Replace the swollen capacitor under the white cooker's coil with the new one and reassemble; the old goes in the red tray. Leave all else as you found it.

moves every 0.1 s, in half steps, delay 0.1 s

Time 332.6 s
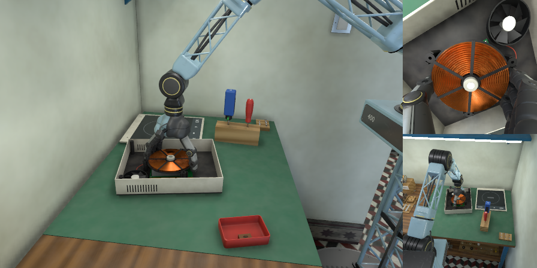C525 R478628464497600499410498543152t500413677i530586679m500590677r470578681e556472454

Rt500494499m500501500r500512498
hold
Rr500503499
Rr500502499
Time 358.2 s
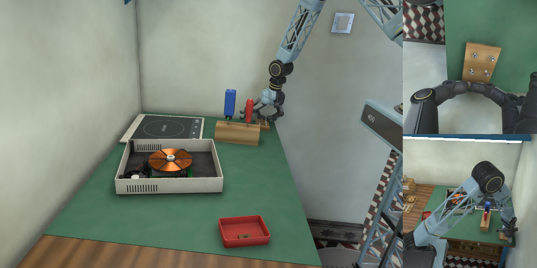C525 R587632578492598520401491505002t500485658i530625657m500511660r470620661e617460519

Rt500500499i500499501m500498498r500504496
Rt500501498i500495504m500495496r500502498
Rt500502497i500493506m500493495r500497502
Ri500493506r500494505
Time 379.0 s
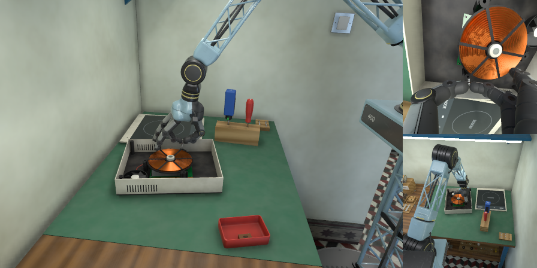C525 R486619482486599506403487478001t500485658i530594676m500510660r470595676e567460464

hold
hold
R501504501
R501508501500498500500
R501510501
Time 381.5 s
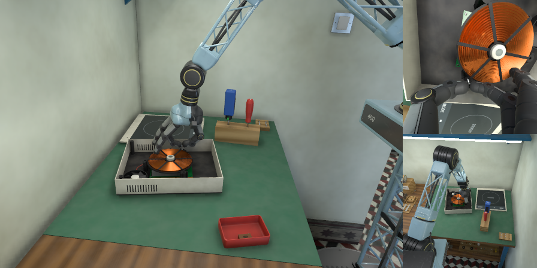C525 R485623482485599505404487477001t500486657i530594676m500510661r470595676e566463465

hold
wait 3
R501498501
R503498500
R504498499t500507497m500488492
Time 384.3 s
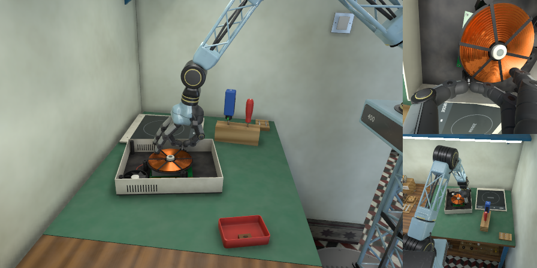C525 R486622482486599505404487477001t500485659i530594676m500509660r470595676e566462465

R501502499
hold
R500504500
hold
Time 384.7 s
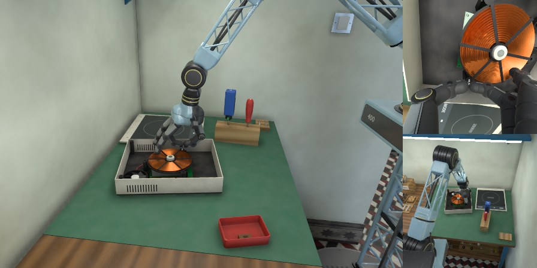C525 R486623482485599506404487477001t500485659i530594676m500509660r470595676e566462465

R500500500t500508494m500490494
hold
hold
hold
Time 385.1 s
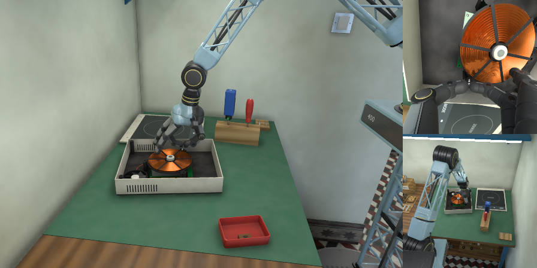C525 R486623482485599506404487477001t500485659i530594676m500509660r470595676e566462465

hold
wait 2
R500498500
hold
R497498500
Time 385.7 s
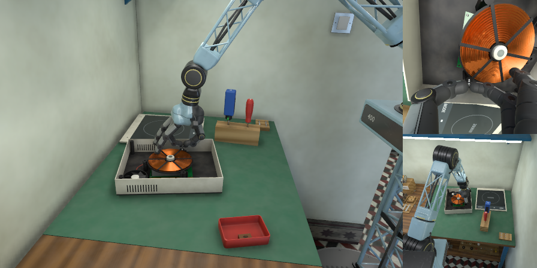C525 R486622482485599506404487477001t500485659i530594676m500509660r470595676e566462465

hold
R499500499
R500500497
hold
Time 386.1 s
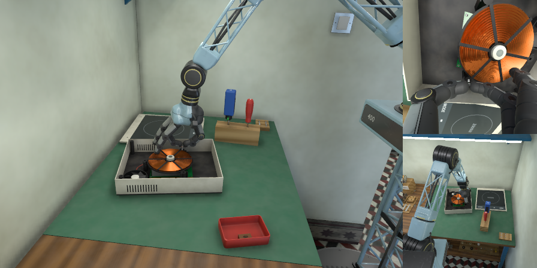C525 R486622482486599506404487477001t500485658i530594676m500510660r470595676e566462465

R500502500
hold
R500504500
R500504500
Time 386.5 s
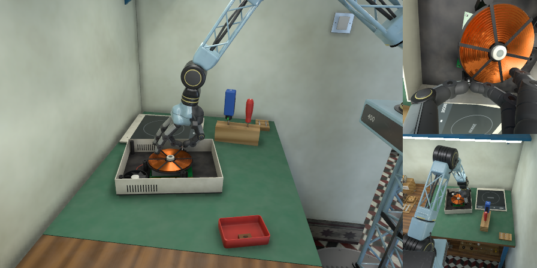C525 R486623482485599506404487477001t500486658i530594676m500510660r470595676e566463465

R500506500
R500508500
R500498500
R500498500
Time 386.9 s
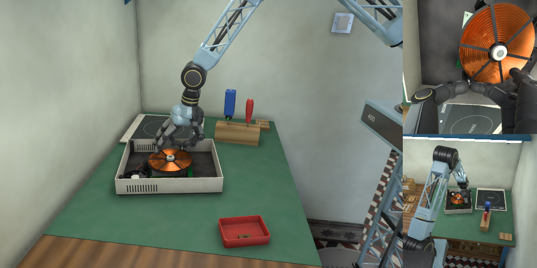C525 R486622482485599505404487477001t500486657i530594676m500511660r470595676e566463465

hold
hold
hold
hold
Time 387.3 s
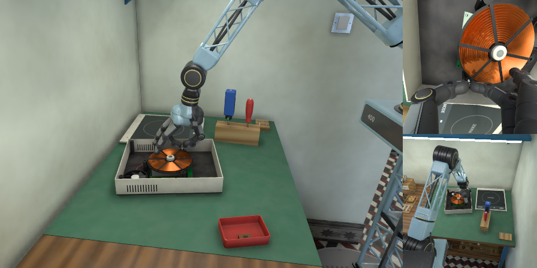C525 R486623482485599505404487477001t500486657i530594676m500511660r470595676e566463465

hold
hold
R500498500
R500496503
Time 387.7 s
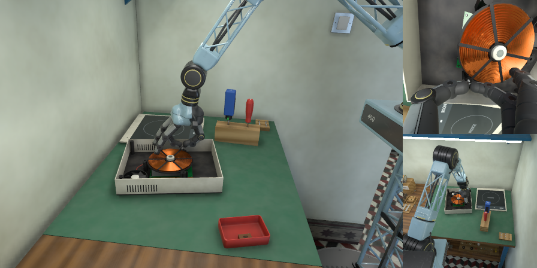C525 R486622482485599505404487477001t500486657i530594676m500511660r470595676e566463465

R501498504
R503500503
hold
hold
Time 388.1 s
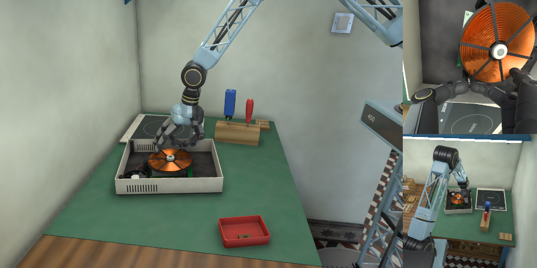C525 R486622482485599505404487477001t500486657i530594676m500511660r470595676e566462465

R500502500
hold
R500504500
R500504500
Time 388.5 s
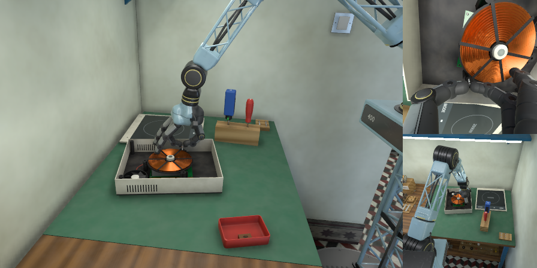C525 R486623482485599505404487477001t500486657i530594676m500511660r470595676e566463465

R500504500
R500504500t500506497m500487493
R500506500
hold
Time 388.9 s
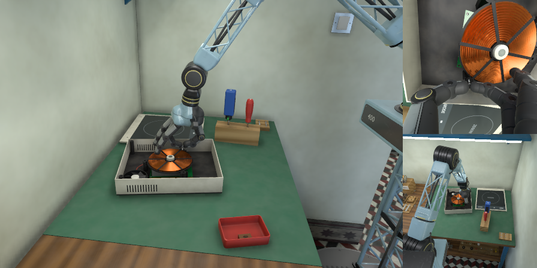C525 R486623482485599505404487477001t500486658i530595676m500510661r470595676e566463465

R500500500
hold
hold
R500500500
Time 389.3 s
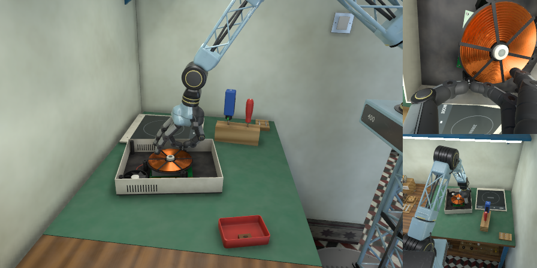C525 R486623482485599505404486477001t500486658i530595676m500510661r470595676e566463466

hold
hold
R500500500500500500500
R499500501494500500500
R499500501487502498500
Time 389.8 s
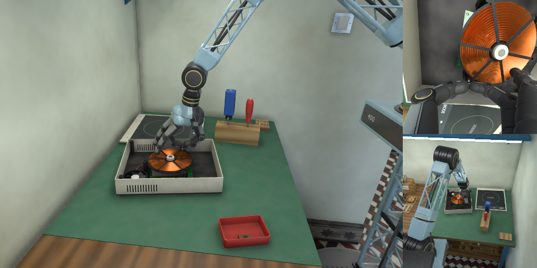C525 R486623482485599505404486477001t500486658i530595676m500510661r470595676e566463467

R500500503483502499500
R501500501484500501500
hold
hold
